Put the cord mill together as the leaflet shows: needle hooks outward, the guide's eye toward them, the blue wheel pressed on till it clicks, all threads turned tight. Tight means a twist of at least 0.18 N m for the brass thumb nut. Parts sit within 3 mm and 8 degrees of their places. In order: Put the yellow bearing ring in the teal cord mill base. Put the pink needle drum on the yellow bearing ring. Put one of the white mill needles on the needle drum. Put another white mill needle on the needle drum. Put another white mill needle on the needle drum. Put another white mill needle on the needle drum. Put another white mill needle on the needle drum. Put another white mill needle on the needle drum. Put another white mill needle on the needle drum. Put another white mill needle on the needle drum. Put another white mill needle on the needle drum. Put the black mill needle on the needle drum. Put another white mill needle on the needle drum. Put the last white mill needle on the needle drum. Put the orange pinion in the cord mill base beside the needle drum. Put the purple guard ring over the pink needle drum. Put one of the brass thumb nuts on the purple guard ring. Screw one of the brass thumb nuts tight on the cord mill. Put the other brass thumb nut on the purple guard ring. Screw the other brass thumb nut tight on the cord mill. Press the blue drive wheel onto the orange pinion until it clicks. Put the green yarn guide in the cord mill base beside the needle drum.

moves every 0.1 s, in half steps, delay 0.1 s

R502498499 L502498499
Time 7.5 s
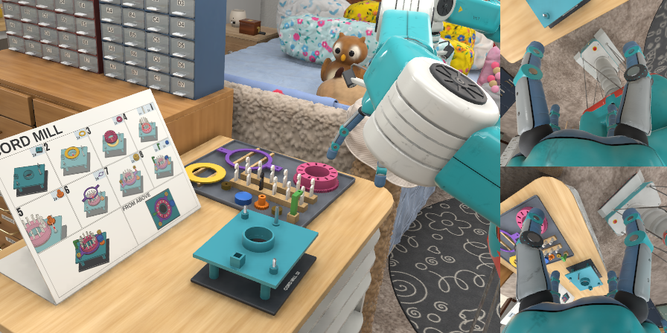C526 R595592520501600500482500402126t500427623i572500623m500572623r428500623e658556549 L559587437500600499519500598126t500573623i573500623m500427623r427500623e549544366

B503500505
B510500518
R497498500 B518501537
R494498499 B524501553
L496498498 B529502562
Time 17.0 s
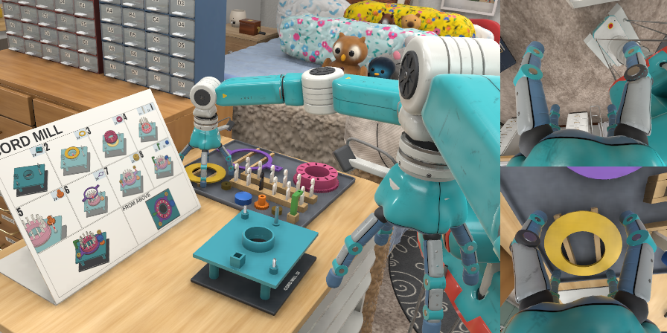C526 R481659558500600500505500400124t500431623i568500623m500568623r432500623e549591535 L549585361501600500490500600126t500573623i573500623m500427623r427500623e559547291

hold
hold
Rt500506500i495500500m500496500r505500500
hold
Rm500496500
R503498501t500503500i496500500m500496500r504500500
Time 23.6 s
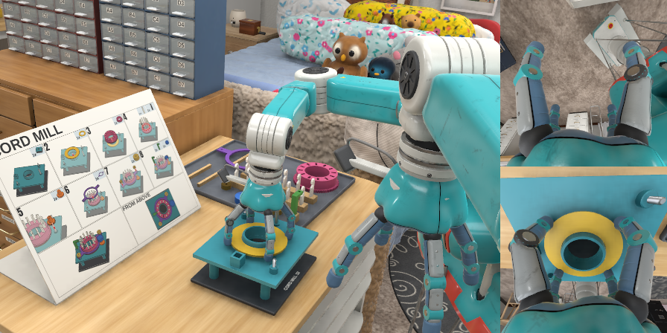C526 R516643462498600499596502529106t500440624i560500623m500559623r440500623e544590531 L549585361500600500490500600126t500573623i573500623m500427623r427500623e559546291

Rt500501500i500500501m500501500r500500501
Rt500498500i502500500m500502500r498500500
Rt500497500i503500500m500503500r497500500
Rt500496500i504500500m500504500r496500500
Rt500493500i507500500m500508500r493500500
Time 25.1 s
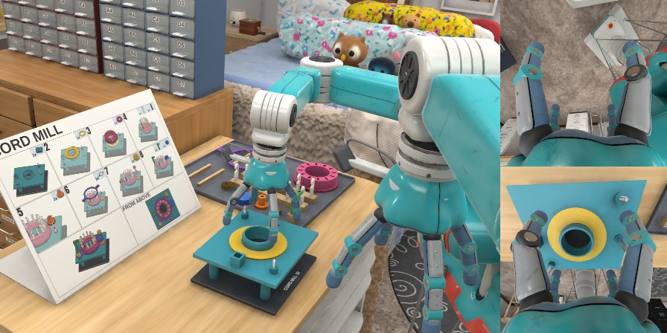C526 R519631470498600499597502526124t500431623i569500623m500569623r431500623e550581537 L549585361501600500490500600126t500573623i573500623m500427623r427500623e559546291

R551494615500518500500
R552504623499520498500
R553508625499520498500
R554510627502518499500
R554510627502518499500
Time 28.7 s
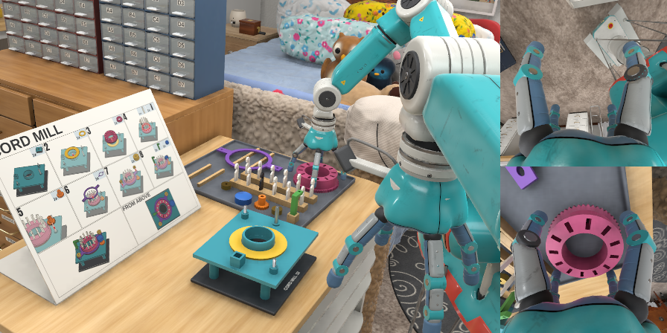C526 R555656558500600500598500478124t500431623i569500623m500569623r431500623e600546547 L549585361500600500490500600126t500573623i573500623m500427623r427500623e559546291

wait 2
Rt500505500i496500500m500495500r504500500
hold
Ri496500500m500495500r504500500
Rt500503500i496500500m500496500r504500500
Ri496500500m500496500r504500500
Ri496500500m500496500r504500500
Rt500502500i496500500m500496500r504500500
Rt500503500i496500500m500495500r504500500
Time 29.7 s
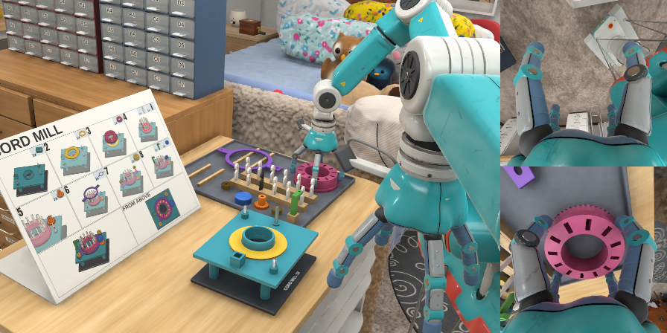C526 R555656558500600500598500478108t500438624i561500623m500560623r440500624e600546547 L549585361500600500490500600126t500573623i573500623m500427623r427500623e559546291

Ri501500500m500501500r504500500
Rt500503500m500501500r504500500
Rt500501500i499500500m500499500r499500500
Rt500503501i491500501m500491501r507500501
Rt500508501i484500501m500483501r514500501
Rt500512501i480500501m500479501r521500501
Rr519500500
Rm500481500
R501490502
R500476500t500511500
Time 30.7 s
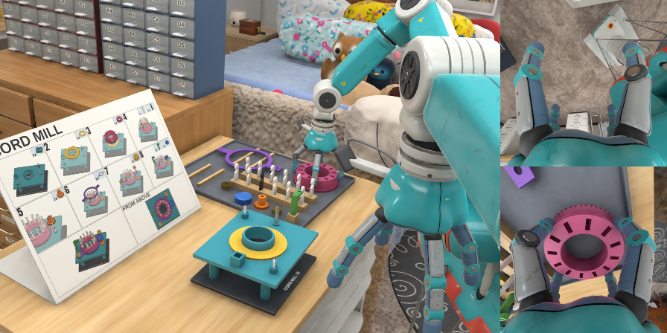C526 R555656558500600500598500479102t500442624i559500624m500558623r443500624e600546547 L549585361501600500490500600126t500573623i573500623m500427623r427500623e559546291

R502458499
R501446497
R497438493
R493432483
R484434461e527478482
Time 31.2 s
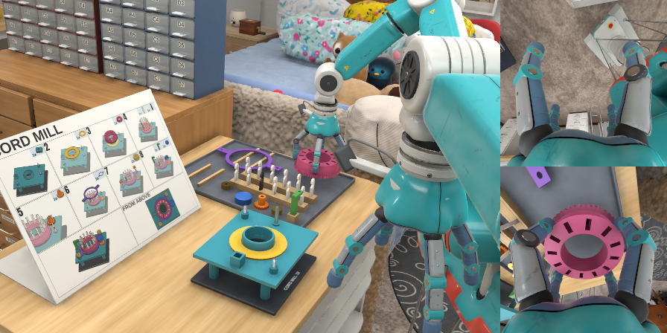C526 R554642557500600500598500479102t500442624i559500624m500558623r443500624e606538543 L549585361501600500490501600126t500573623i573500623m500427623r427500623e559546291

R473440433498498501500
R461454410
R454468391500498500500
R452478381499496498500i481499501m499481500r518499500
R451480378i481499501m499481500r518499500
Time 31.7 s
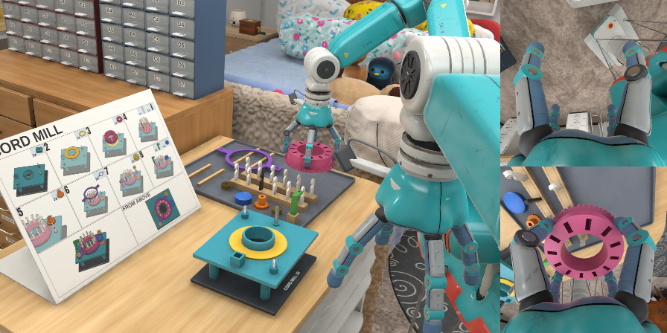C526 R544631531501600500598499481102t500442624i559500624m500558623r443500624e604538542 L549585361500600500490500600126t500573623i573500623m500427623r427500623e559546291

R449480378498498501500i481499501m499481500r518499500
R449480378498498501500i481498501m499481500r518498500
R449480378498496501500i481498501m499481500r518498500
R449480378i481498501m499481500r518498500e377624517
R449480380500498500500i481498501m499481500r518498500e362616489
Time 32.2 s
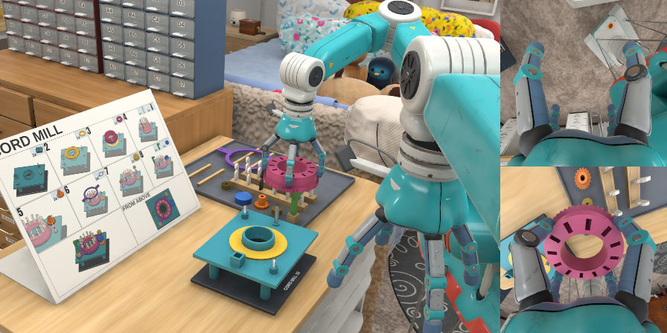C526 R530626498500600500599500484102t500442624i559500624m500558623r443500624e580563550 L549585361500600500490500600126t500573623i573500623m500427623r427500623e559546291

R450478376500496500500i481498501m499481500r518498500e354596460
R453484379i481498501m499481500r518498500
R453488383500498500500i481498501m499481500r518498500
R460506402500496500500i481498501m499481500r518498500
R475536432i481498501m499481500r518498500
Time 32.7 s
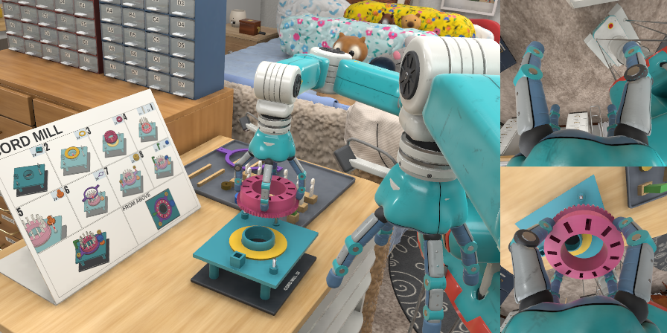C526 R517624467500600500599500487102t500442624i559500624m500558623r443500624e546582533 L549585361500600500490500600126t500573623i573500623m500427623r427500623e559546291

R488548464i481498501m499481501r518498500
R497540486i481498501m498481501r518498500
R501524497i481497501m498481500r518497500
R502508499i481497501m498481500r518497500
Ri481497501m498481500r518497500
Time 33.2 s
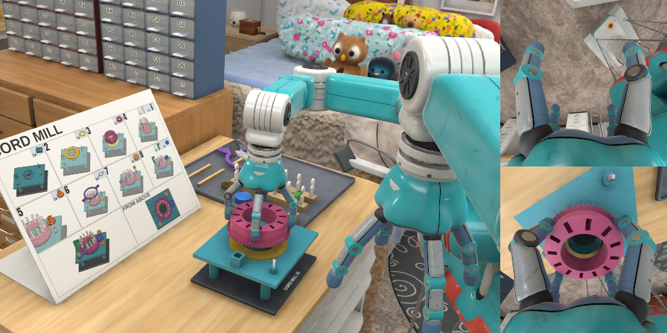C526 R516633462500600500599500487102t500442624i559500624m500558624r443500624e542588529 L549585361501600500490500600126t500573623i573500623m500427623r427500623e559546291

Ri481497501m498481500r518497500
Ri481497501m498482500r518497500
R503498501i481497501m498482500r518497500
Ri481497501m498482500r518497500
Ri481497501m498482500r518497500
Ri481497501m498482500r518497500
Rt500512501i481497501m498482500r519497500
Ri481497501m498482500r519497500
R502502499i481497501m498482500r519497500
R502514499501498502500i482497501m498482501r519497500
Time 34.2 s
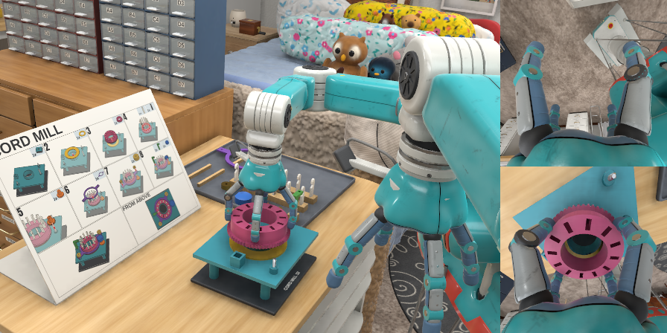C526 R516633462500600500599500487102t500442624i559500624m500558623r443500624e543588529 L549585361501600500490500600126t500573623i573500623m500427623r427500623e559546291

R502522499503496501500i482497501m498482501r519497500
R502522499i482497500m498482500r519497499
R502514499i482497500m498482500r519497499
R503506501i482497501m498482500r519497500
Ri482497500m498482500r519497500
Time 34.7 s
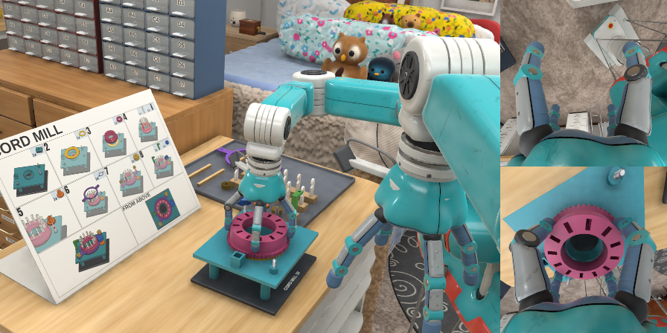C526 R516639462500600501599500489102t500442624i559500623m500558623r444500623e543591529 L549585361501600500490500600126t500573623i573500623m500427623r427500623e559546291

R502496499i482497500m498482500r519497500
Ri482497500m498482500r519497500
Rt500511501i487497502m498484501r513497502
Rt500504502i499498501m499492502r501498501
Rt500494501i519499497m499503502r481499498
Rt500490500i529500491m500509501r472500493
Rt500489499i530500488m500513499r465500485
Ri520500489m500512498r479500489
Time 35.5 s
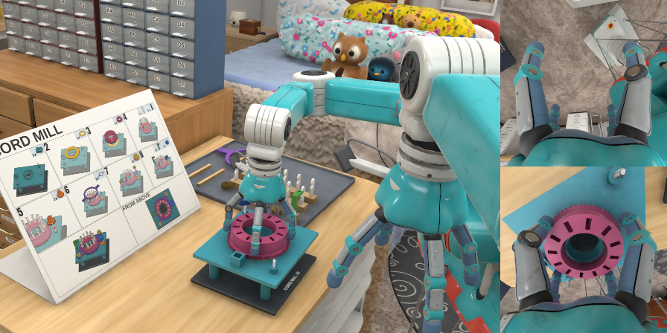C526 R516639462500600501599500489115t500435625i579500620m500563625r424500621e543591529 L549585361500600500490500600126t500573623i573500623m500427623r427500623e559546291

Ri512500491r486500490
Rt500496499i507500495
Rm500501500r495500496
R502490499t500509500i502500498m500491500
R502472499t500512500m500488500
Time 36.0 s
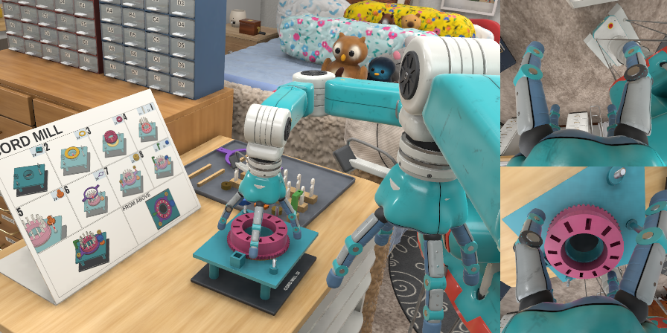C526 R516639462500600501599500489126t500428623i596500609m500573623r405500609e543591529 L549585361501600500490500600126t500573623i573500623m500427623r427500623e559546291

R500458517500510500500t500512500m500489500
R499450546502528499500t500508499m500490499
R497458579502548499500t500506500m500489500
R494478608504566499500t500505500m500489500
R493494626506576498500t500505500m500488500
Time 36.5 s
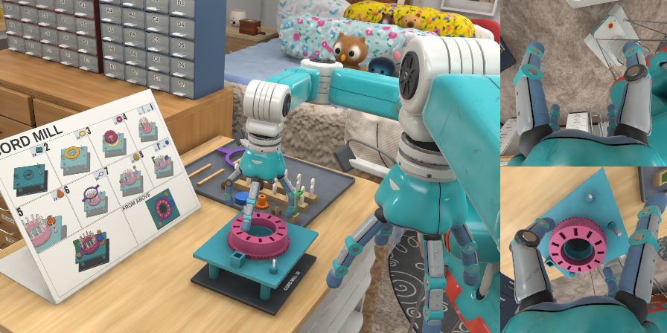C526 R515629475501600502593500463098t500444623i592500612m500555623r403500608e552582538 L549585361501600500490500600126t500573623i573500623m500427623r427500623e559546291

R493498632505580496500t500506500m500488500
R493498632505580496500t500507500m500488500
R493498632503580497500t500508500m500488500
R493496632503578497500t500508500m500488500
R494496634502578495500t500508500m500488500
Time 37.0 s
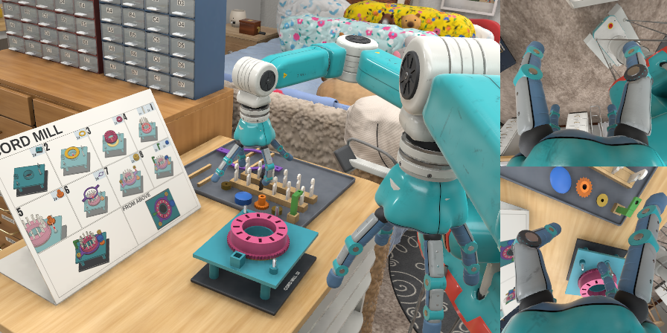C526 R512629510507600503542500409072t500453623i592500612m500538623r404500608e571572549 L549585361501600500490500600126t500573623i573500623m500427623r427500623e559546291

R493498632502580495500t500509500m500488500
R493498632500580496500t500512500m500488500
R494500630498578494500t500512500m500494500
R496504629498576494500t500513500m500494500
R496520603500562496500t500513500m500496500
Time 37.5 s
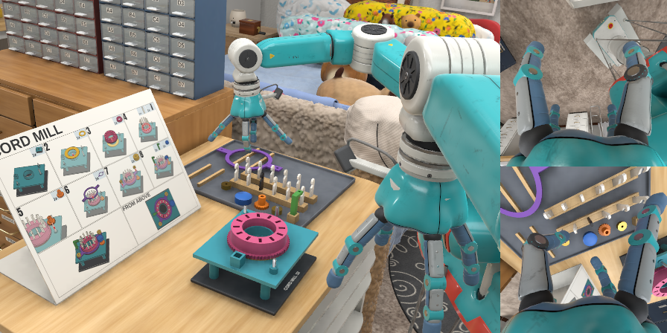C526 R510629546513599495469499405042t500469623i592500612m500524623r404500608e575571550 L549585361500600500490500600126t500573623i573500623m500427623r427500623e559546291

R498546564501538497500t500503499m500494498r501500501
R499556529502516499500t500505497i502500498m500488495r504500503
R499544509t500502499i504500497m500498499r501500500
R500524500501500502500t500507498i503500497m500494498r501500501
R502510499t500510498i501500500m500492497r503500503
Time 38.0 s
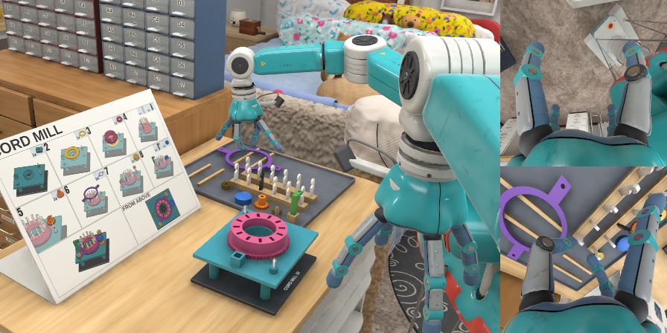C526 R509641558513599492446500416024t500478622i592500612m500515621r406500610e572576550 L549585361501600500490500600126t500573623i573500623m500427623r427500623e559546291

Rt500511496i497500503m500488494r504500504
Rt500497502i504500497m500504502r499500499
Rt500494503m500510504r497500497
Ri503500497r497500497
Ri503500497m500507503r497500497
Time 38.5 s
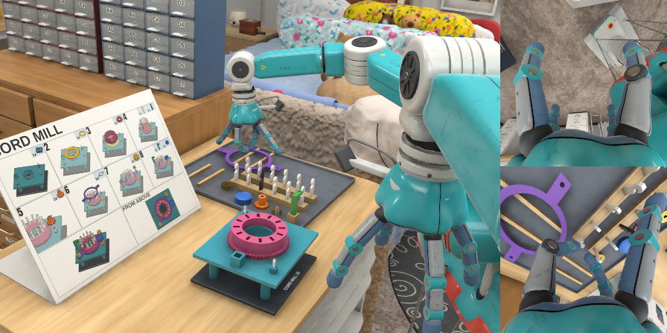C526 R509642558513599492446500416020t500481622i593500611m500515621r407500611e573576550 L549585361500600500490500600126t500573623i573500623m500427623r427500623e559546291

Ri503500497
Ri503500497
R500504500t500505500i504500497m500495500
R501514502
R503522501499500498500
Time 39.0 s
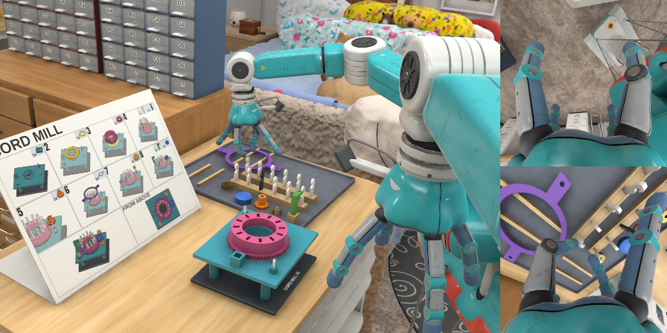C526 R509643558513599492446500416020t500483623i594500610m500517623r407500612e572577550 L549585361500600500490500600126t500573623i573500623m500427623r427500623e559546291

R503522501t500505500m500495500
R501516502t500504500m500495500
R500508500t500505500m500495500
R502502499t500505500m500494500
R502500499t500501500m500498499
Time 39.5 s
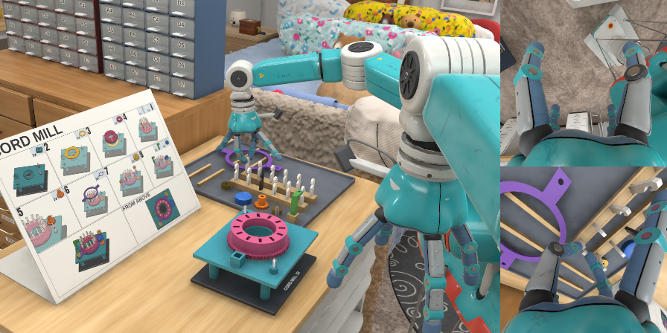C526 R509647558514599491446500416009t500489623i596500609m500512624r407500612e571579550 L549585361501600500490500600126t500573623i573500623m500427623r427500623e559546291

R500490500t500504497i498500501m500492495r497500498
R500474500t500508494i496500504m500486491r500500499
R502458499t500511493i495500504m500483490r503500502
R503446497i495500504m500485491r505500504
R503438490500492500500i495500504m500485491r505500504
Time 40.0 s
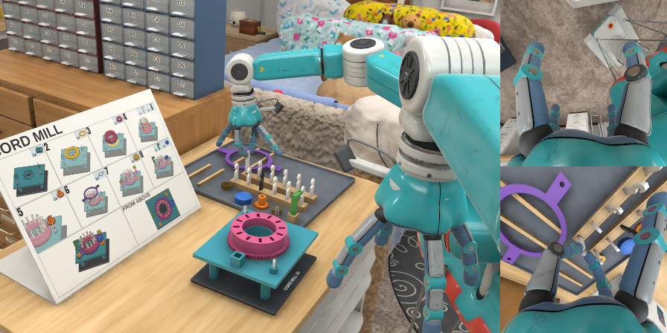C526 R509640558513599491446500416007t500489622i592500612m500510623r409500613e572576550 L549585361501600500490500600126t500573623i573500623m500427623r427500623e559546291

R504432479500482500500i495500504r506500504
R507434454500462500500i494500504r506500504
R514444423500436500500i494500504r506500504
R518458400500416500500i494500504r506500503
R520474389500404500500i494500503r506500503
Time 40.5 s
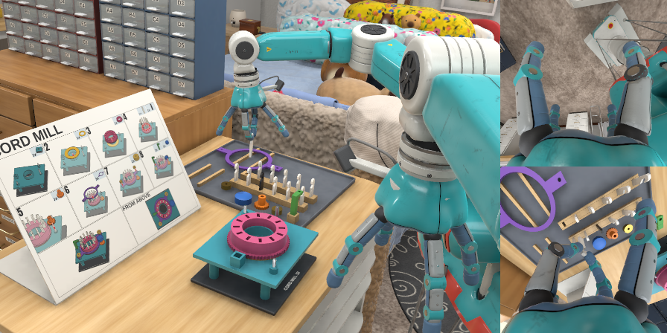C526 R512625542515599499490500401007t500490622i584500618m500510622r417500618e576568550 L549585361501600500490501600126t500573623i573500623m500427623r427500623e559546291

R520484384499400498500e492494497
R520486380499398498500r505500502e483500494
R520486380500400500500i496500502
R521486381500400500500
R521484381500400500500
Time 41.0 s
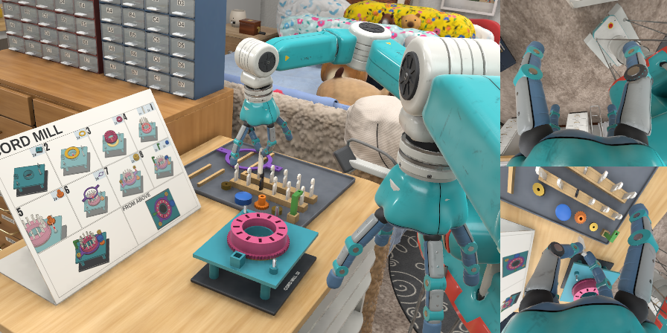C526 R517621511510599512576501435007t500489622i578500621m500510622r424500621e570569548 L549585361501600500490501600126t500573623i573500623m500427623r427500623e559546291

R521486381499400498500
R521486381499400498500e435518468
R522486383497400499500e431504457
R522486388498404501500e429494453
R520492395500410500500e430498449
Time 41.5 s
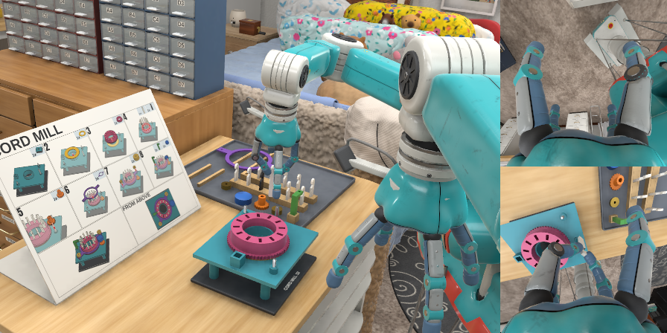C526 R523618479496599515597501524007t500489622i576500622m500510622r424500621e552573538 L549585361500600500490500600126t500573623i573500623m500427623r427500623e559546291

R516506422500432500500
R510520459499466498500
R504518488497490499500
R504510499498498501500
hold
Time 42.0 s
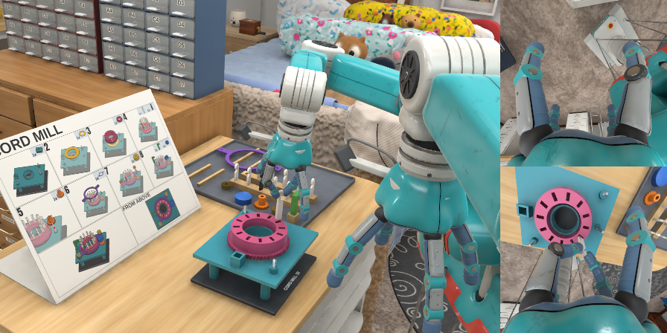C526 R525621468491599512584501554007t500489622i576500622m500510622r424500621e545576532 L549585361500600500490500600126t500573623i573500623m500427623r427500623e559546291

R500498500500500500500
hold
hold
hold
hold
R503506501
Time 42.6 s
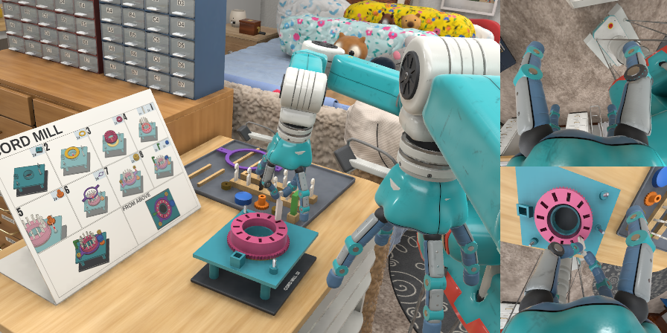C526 R525621468492599512584500554007t500489622i576500622m500510622r424500621e545576532 L549585361501600500490500600126t500573623i573500623m500427623r427500623e559546291

R503514503
R503518503
R503520501
R502524499
R502524499
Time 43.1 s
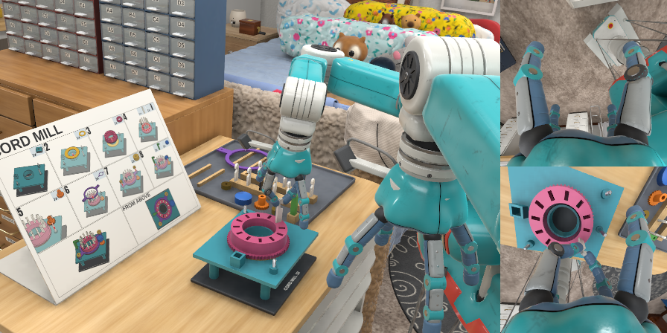C526 R525627468492599512584501554007t500489622i576500622m500510622r424500621e545579533 L549585361501600500490500600126t500573623i573500623m500427623r427500623e559546291

R503516501
hold
hold
hold
Rt500508496i499500500m500489495
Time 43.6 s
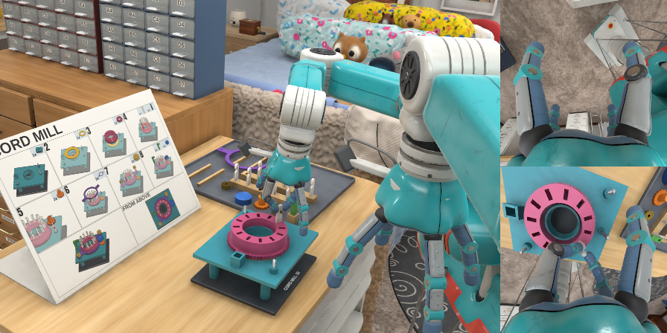C526 R525629468491599512584501554007t500490622i576500622m500510622r424500621e545580533 L549585361500600500490500600126t500573623i573500623m500427623r427500623e559546291

Rt500503499m500496499
Rt500499500i501500500m500501500
Rt500498500i501500500m500502500
Rt500497499m500503499
Rt500496500m500504500
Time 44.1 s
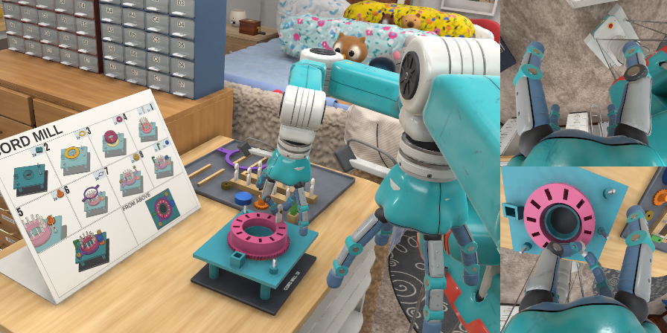C526 R526629468492599512584501554011t500487623i577500622m500512623r424500621e545580533 L549585361501600500490500600126t500573623i573500623m500427623r427500623e559546291

Rt500493500i509500495m500507500r491500495
R500496500t500495501i512500493r486500492
hold
Rt500499500i510500493m500503500r487500492
R503494501t500499500i509500493r491500494
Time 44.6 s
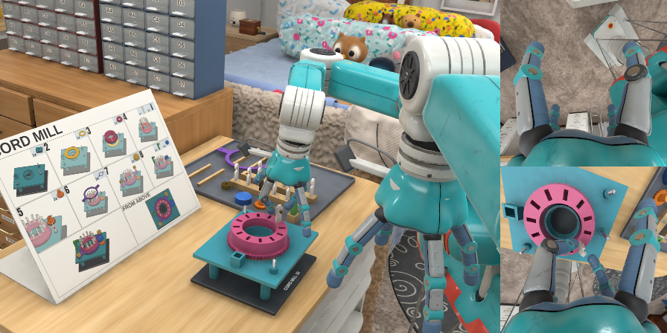C526 R525629468492599512584500554024t500481623i588500615m500519623r410500614e545580533 L549585361501600500490500600126t500573623i573500623m500427623r427500623e559546291

R500482506498498501500i508500494r494500495
R500470522497496499500
R497480562494492496500
R492500603491486495500i501500499r498500499
R491512627491482493500
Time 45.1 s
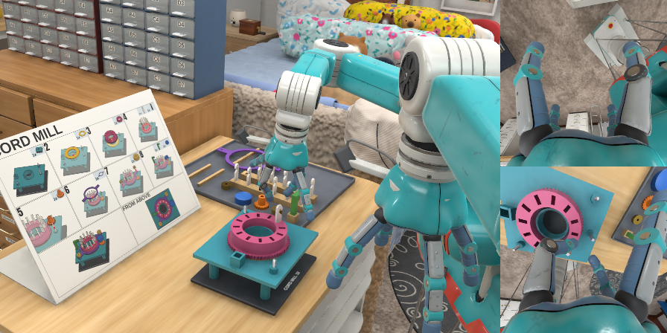C526 R524626481494600508581501559026t500480623i596500609m500520623r405500609e558574543 L549585361501600500490500600126t500573623i573500623m500427623r427500623e559546291

R489514634491480493500
R489514634490480491500
R488516636492480490500
R488516636492480490500
R490516636492478490500
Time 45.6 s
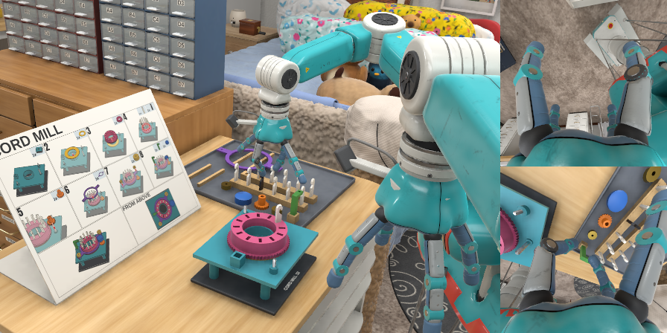C526 R520631517502600498569500572026t500480623i596500609m500520623r404500608e582562551 L549585361501600500490500600126t500573623i573500623m500427623r427500623e559546291

R490516636492478490500
R490518631492480490500
R491520618494482491500
R493524600496484491500
R497526562498490494500e477522501
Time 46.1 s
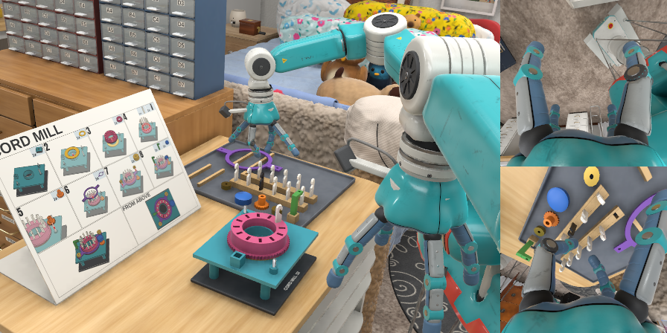C526 R517637550512599491556500583026t500480623i596500609m500520623r404500608e581566551 L549585361500600500490500600126t500573623i573500623m500427623r427500623e559546291

R499526524
R500514504
R500508500
R500500500
hold
